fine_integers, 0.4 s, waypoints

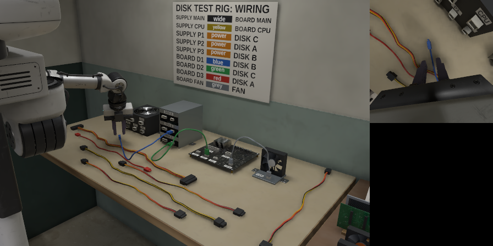R 688 375 54, 14 23 -96, 87 -49 1, 24. Base. Camera -4 -715 549, 66 67 -34, 71 -70 0
68790,37511,5384,-25846,-15065,-3536,2367,0,0,0

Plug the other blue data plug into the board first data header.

69632,38934,1297,-26090,-14713,-3514,1767,2,3,0
